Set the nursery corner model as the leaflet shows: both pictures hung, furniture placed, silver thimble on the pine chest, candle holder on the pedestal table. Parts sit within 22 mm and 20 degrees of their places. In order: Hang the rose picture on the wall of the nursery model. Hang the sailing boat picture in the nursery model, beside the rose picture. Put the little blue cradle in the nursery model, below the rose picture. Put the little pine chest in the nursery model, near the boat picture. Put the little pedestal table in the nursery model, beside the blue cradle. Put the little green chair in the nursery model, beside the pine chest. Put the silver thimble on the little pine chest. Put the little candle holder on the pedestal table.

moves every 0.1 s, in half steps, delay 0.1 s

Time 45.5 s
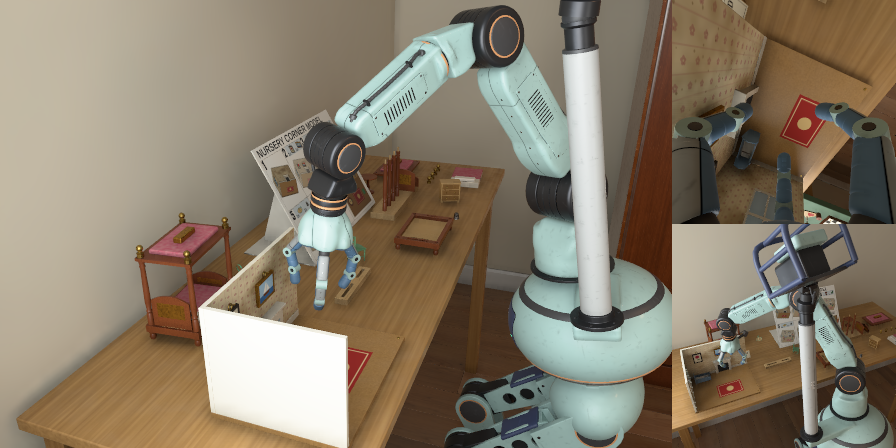C524 R495630486488599506585514449080t500452647i541524647m459524646e567533525

R559498621501538498500
R558498619502540501500
R556500618502542501500
R555500620502544501500
R555500620502546501500
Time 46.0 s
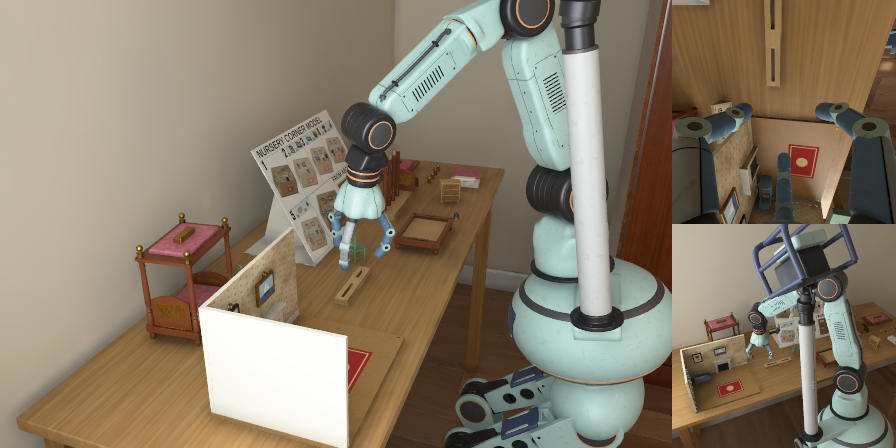C524 R511630519490599509561514422080t500452647i541524647m459524646e584523541

R556500618502548501500
R556500618501548502500
R555500620503550503500
R555500620503550503500
R555500620503552503500
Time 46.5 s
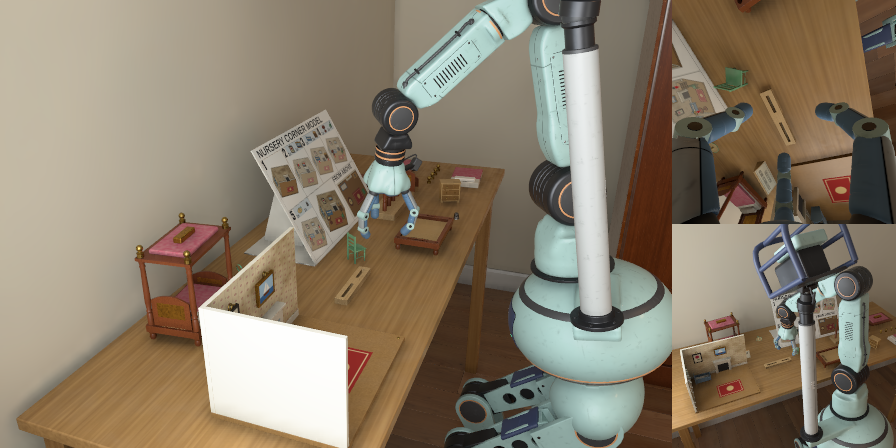C524 R528630554493599514516515402080t500452647i541524647m459524646e604518549

R555500620503552505500
R559502621505552505500
R558502619505548503500
R557502621505548505500
R558504619505548505500
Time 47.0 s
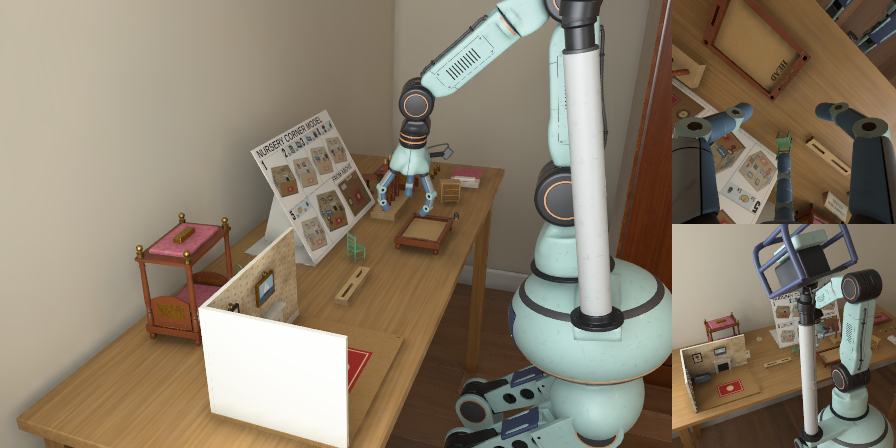C524 R544630586495598518471516406080t500452647i541524647m459524646e610517544

R561508622505548505500
R561510622505546505500
R564510620505544505500
R566512619505540505500
R566516619507538506500
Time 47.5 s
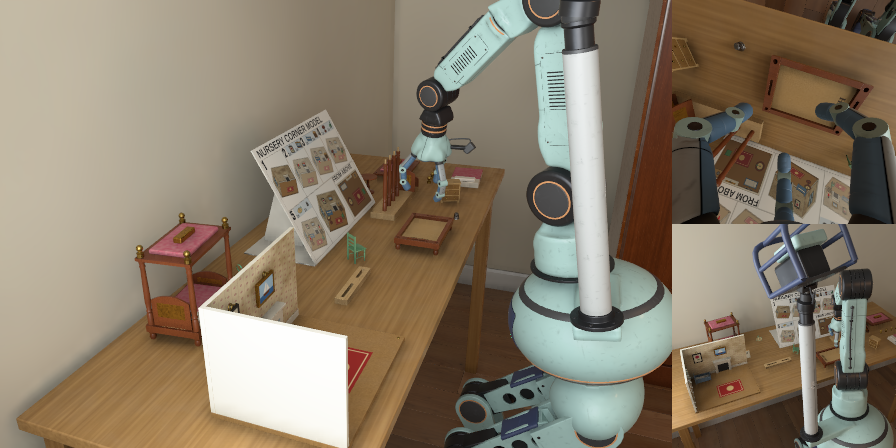C524 R559633614497598521437515424080t500452647i541524647m459524646e604518546

R566518617505536505500
R570520618505534505500
R567520613505528503500
R564520604504520501500
R555520591504514501500
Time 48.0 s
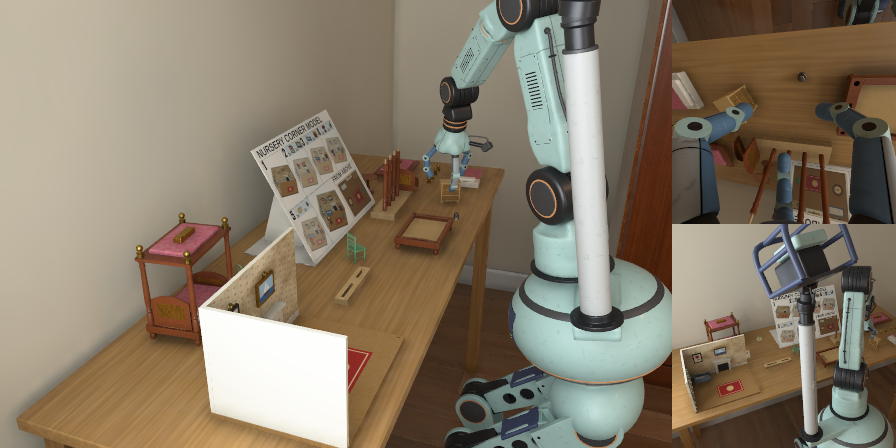C524 R579638646499597524417513446080t500452647i542524647m459524646e596522566

R541516565504508501500
R523510537
R509504519
R506502510
hold
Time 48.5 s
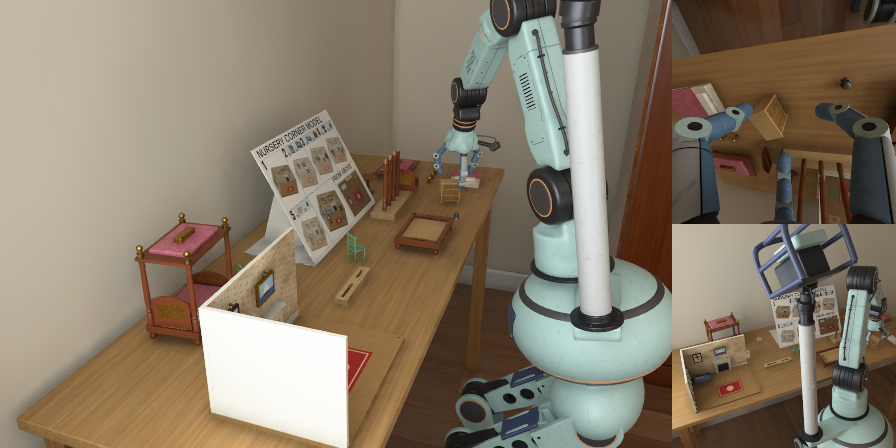C524 R585640656499597526415513449080t500452647i542524647m459524646e595525574

hold
R499500502
hold
R500500500
hold
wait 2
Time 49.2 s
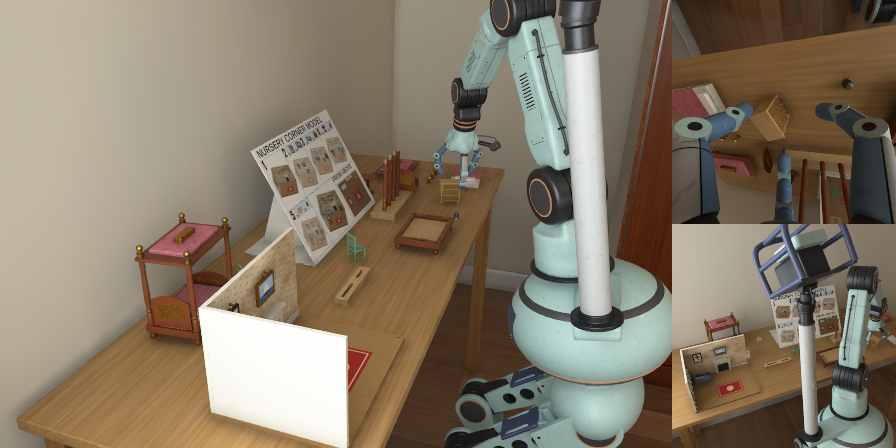C524 R585640657499597526415513449080t500452647i542524647m459524646e595525574

R497504505
R491510510500502500500
R487522517500504500500
R486536521
R491544518499502502500
R496546514
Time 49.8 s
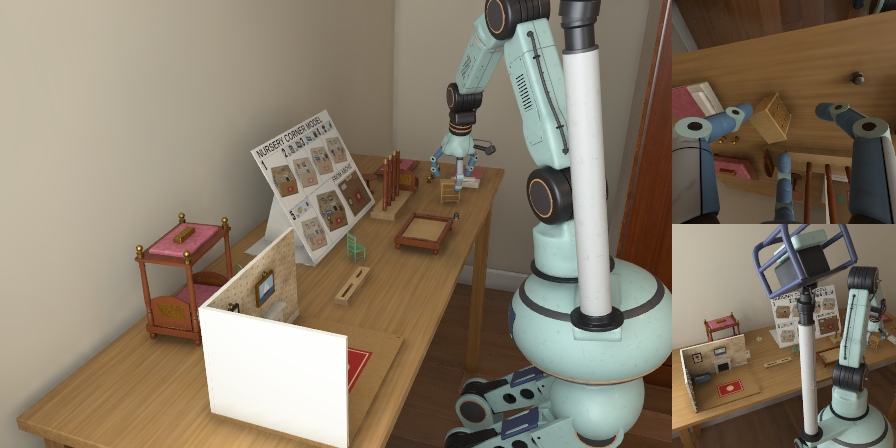C524 R583645660500597526414513451080t500452647i542524647m459524646e594528579

R499534510500500500500
R500522506
hold
hold
hold
